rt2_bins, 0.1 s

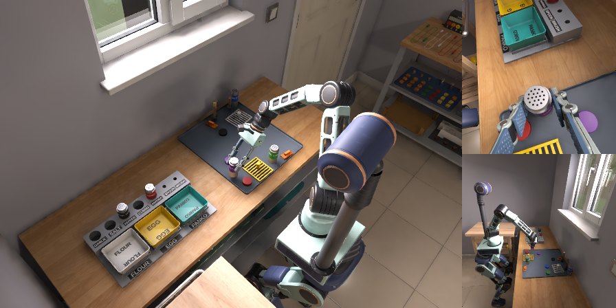R 465 -12 102, 9 61 -79, 99 -13 1, 41. Base. Camera -187 792 1364, 42 -50 -76, -74 -67 4

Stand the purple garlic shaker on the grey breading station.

0 132 143 136 128 128 124 195 128 128 128
